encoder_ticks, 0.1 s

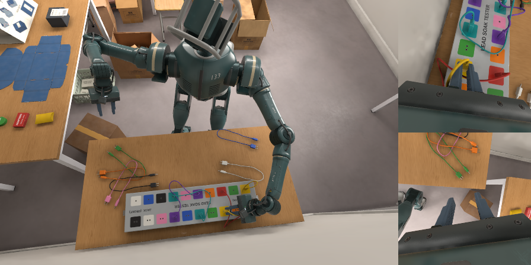R joints 78 100 -49 135 -86 97 0, 317 -400 262, 36 -13 -92, 51 -80 31, 42. L joints 75 36 -74 49 -63 70 -72, 638 216 88, 17 -65 -74, -97 -26 0, 11. Torso joints 303. Base. Camera 697 47 1045, -41 -2 -91, -15 99 4
2937,3187,1495,3582,1069,3149,2052,42,2898,2453,1201,2602,1327,2842,1228,11,303,0,0,2048

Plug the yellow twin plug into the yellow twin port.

2937,3187,1495,3582,1069,3150,2052,42,2895,2452,1201,2598,1327,2841,1224,0,303,0,0,2048
